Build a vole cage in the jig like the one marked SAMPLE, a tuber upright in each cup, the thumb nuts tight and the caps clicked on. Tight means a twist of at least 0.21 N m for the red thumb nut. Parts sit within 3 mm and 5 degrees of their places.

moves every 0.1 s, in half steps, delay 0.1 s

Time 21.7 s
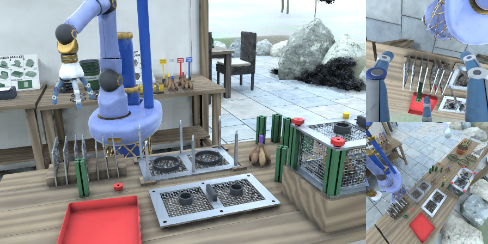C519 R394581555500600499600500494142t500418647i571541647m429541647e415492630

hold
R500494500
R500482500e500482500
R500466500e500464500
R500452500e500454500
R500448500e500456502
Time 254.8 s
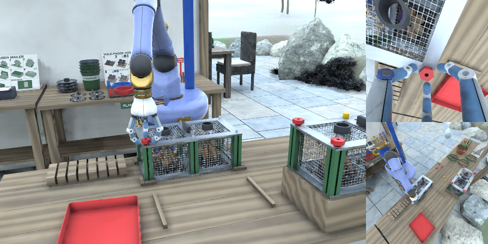C519 R466604510500600500519500402047t500469646i528516646m473515646e467490573

R500500500502388500500
R500500498500388500500e462508502
R500500500500386498500
R498502500500386498500
R500504500500394500500t500503500i497498500m502499500
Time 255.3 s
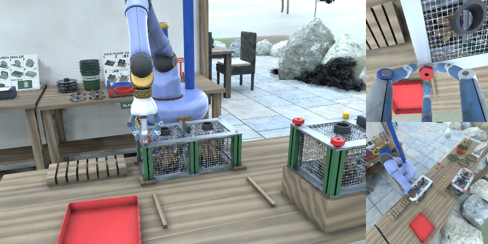C519 R466604510500600500594500466047t500469646i528516646m473515646e457491574

R502502500500416500500t500509500i492496500m507496500
R500502502500440500500t500511500i490494500m509495500
R500502500500470500500t500510500i491495500m509495500
R500500500500496500500t500504499i494496498m506497498
R500500500500522500500t500512494i484491491m516491492
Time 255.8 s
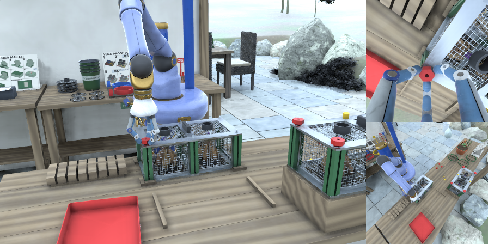C519 R466605510500600500595500532028t500478646i519511647m480511646e452493574

R500500500500544500500t500520489i474485483m524486484
R500500500500576500500t500520489
R500498500500602500500t500517491i478488486m520487487
R500498500500614500500t500520489i474486483m523485484
R500498500500616502500t500523487i471484480m527484481
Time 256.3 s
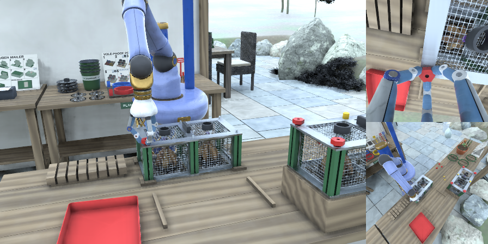C519 R466605510500600500598500481023t500480645i517510645m483510645e456492574

R500498500498614502500t500524486i470483478m528483479
R500498500498614502500
R500498500500616500500
R500498500500614500500
R500498500500614502500
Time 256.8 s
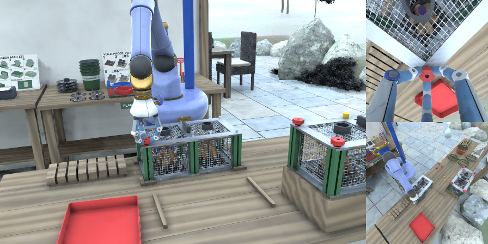C519 R466605510500600500532500405023t500481645i517510645m483510645e465490573

R502498500500614502500
R500498500498612500500
R500498500498614500500
R500498500500614502500
R500498500500616502500e526502498
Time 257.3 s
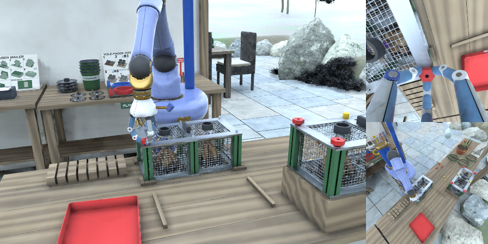C519 R466605511500600500435500424022t500481645i517510645m483510645e473490572

R500498500500614502500
R500498500500614500500
R500498500500614500500
R500498500500616502500
R500498500500614502500
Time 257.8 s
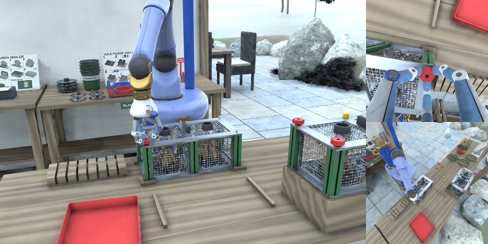C519 R466605511501600500402501517022t500481645i517510645m483510645e481491571

R500498500500614502500
R500498500500614502500
R500498498500616502500
R500498500500616500500
R500498500500606500500t500516492i479488487m519487488
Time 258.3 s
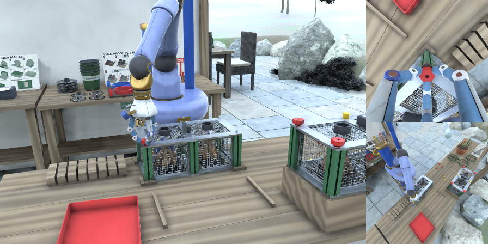C519 R465605510500600500465500594022t500481645i517510645m483510645e490493570

R500498498500580502500t500504499i495497498m505497498
R500498498500550502500t500499500i501500500m499500500
R500498500500524500500t500498500i501500500m499500500
R500500500t500498500i501500500m498500500
Rt500498500i501501500
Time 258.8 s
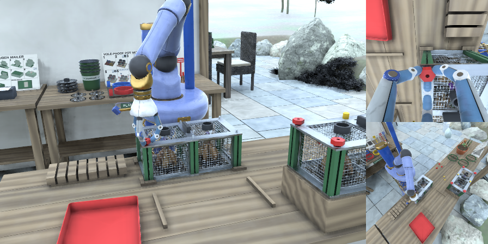C519 R465605510500600500527500596027t500479645i519511646m482512645e495495569

Rt500493500i506504500m493503500
Rt500492501i508505500m492504501
Rt500493501
Rt500496501
R500498500500494500500i501501501
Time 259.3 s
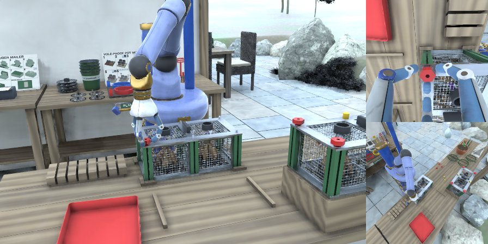C519 R465605510500600500527500596043t500471646i526515646m474515646e495495569

R500496500500480500500t500498500
R500494502500456500500
R500494502500422500500t500499500
R500498500500396500500
R500500500500384500500
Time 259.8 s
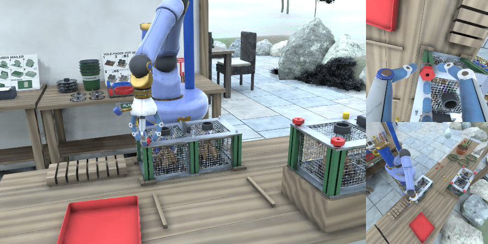C519 R466604511500600500495500600047t500468646i527516647m473516646e493493570

R500500500500382500500
R498498500500384498500
R500498500500384498500
R500500500500382500500
R500500502500382500500e460492504
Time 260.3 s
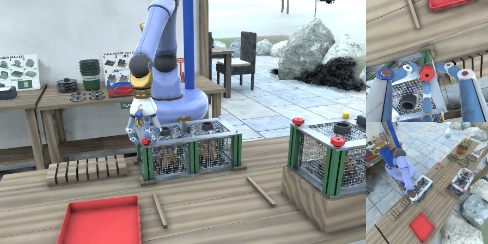C519 R466604510500600500410500545047t500468646i527516647m473516646e484491571

R500498500502384498500
R498498500502384498500
R500500500500384500500
R500500500500382500500
R500500502502382498500
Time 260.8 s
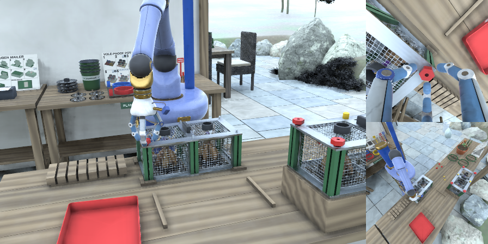C519 R466604510500600500418500443047t500468646i527516647m473516646e475489572

R500500500502382498500
R500500500500382498500
R500500500500384500500
R500500500500384500500
R500500500502382500500
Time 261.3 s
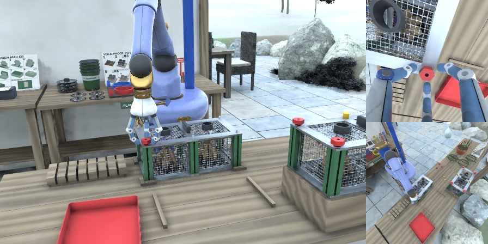C519 R466604510500600500511500401047t500468646i527516647m473516646e467490573

R500500500502382498500
R500500500502382498500
R500498500500384500500e460508504
R500500500500384500500
R500500500500382498500
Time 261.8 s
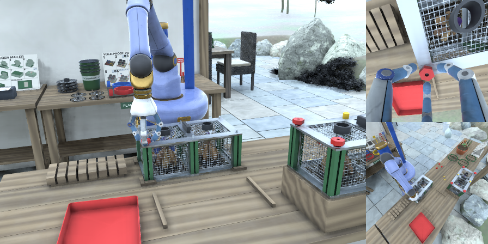C519 R466604510500600500592500462047t500468646i527516647m473516646e458491574

R500500500500384498500
R500500500500382500500
R500500502502382500500
R500502500502382500500
R500504500500390498500t500503500i496497500m503498500
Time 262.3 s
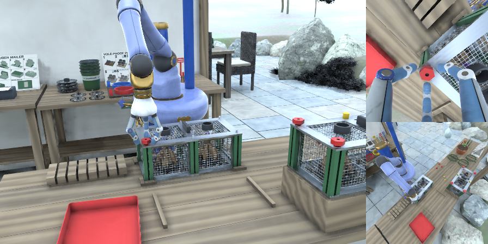C519 R466604510500600500578500563047t500468646i527516647m473516646e449494574

R500504500500412498500t500509500i491495500m508495500
R500502500500440500500t500512500i489494500m510494500
R500502500500470500500t500510500i495497499m509495500
R500500500500490500500t500505500i495497499m504498500
Rt500502499i494496497m504498498
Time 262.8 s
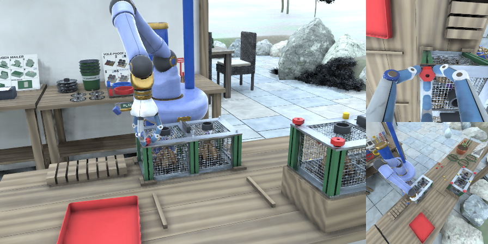C519 R466605510500600500520500598027t500479647i519512647m481511647e443498574

Rt500508496i487492494m511494494
Rt500513493i481488490m517490490
Rt500518491i476485485m522487486
R500498500500506500500t500518491i475485485m523487486
R500498500500522500500
R500498500500544500500
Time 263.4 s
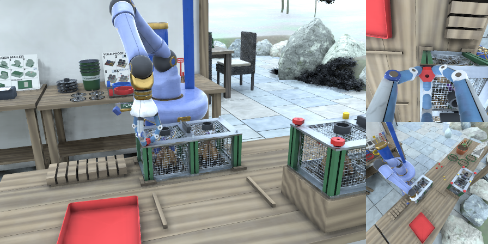C519 R466605510500600500523500597023t500480646i517510646m483510646e443498574

R500498500498578500500i476486485
R500498500498604500500t500518490i475486484m523487485
R500498500500614500500t500521488i472484480m526485482
R500498500500616500500t500524486i469482477m529484479
R500498500500616502500t500525485i467481475m531483477
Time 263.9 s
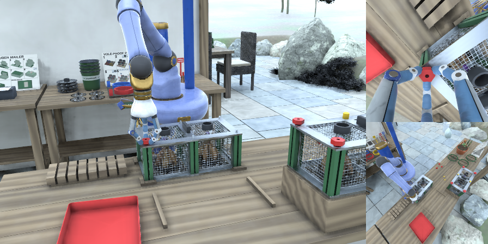C519 R466605510501600500586500550023t500481645i517510646m483510645e450494574

R500498500500616502500
R500496500500618502500
R500496500498618500500m530482477
R500498500498616502500
R502496500500616502500
